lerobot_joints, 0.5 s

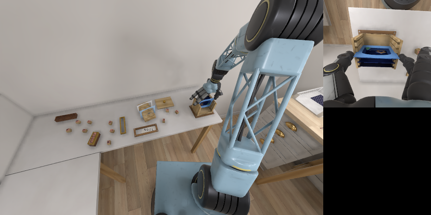R joints 11 28 -2 110 1 43 -119, 654 -131 149, -2 0 -100, -27 96 1, 128, tips 0 -78 176, 30 118 163, 0 73 178, -30 120 160. Torso joints 559. Camera 17 205 824, 63 2 -78, 3 -100 0
{"j1.pos": 11.1, "j2.pos": 27.9, "j3.pos": -1.7, "j4.pos": 110.0, "j5.pos": 1.1, "j6.pos": 43.0, "j7.pos": -119.3, "grip.pos": 84, "thumb_x.pos": 0.0, "thumb_y.pos": -78.1, "thumb_z.pos": 175.8, "index_x.pos": 30.3, "index_y.pos": 118.1, "index_z.pos": 162.7, "middle_x.pos": 0.0, "middle_y.pos": 72.9, "middle_z.pos": 178.1, "ring_x.pos": -30.3, "ring_y.pos": 119.7, "ring_z.pos": 160.5, "t1.pos": 558.8}

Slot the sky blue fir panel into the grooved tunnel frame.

{"j1.pos": 11.1, "j2.pos": 28.2, "j3.pos": -1.6, "j4.pos": 110.3, "j5.pos": 1.1, "j6.pos": 42.4, "j7.pos": -119.4, "grip.pos": 86, "thumb_x.pos": 0.0, "thumb_y.pos": -80.8, "thumb_z.pos": 175.7, "index_x.pos": 30.3, "index_y.pos": 119.1, "index_z.pos": 162.7, "middle_x.pos": 0.0, "middle_y.pos": 74.8, "middle_z.pos": 178.0, "ring_x.pos": -30.3, "ring_y.pos": 119.6, "ring_z.pos": 160.5, "t1.pos": 558.9}
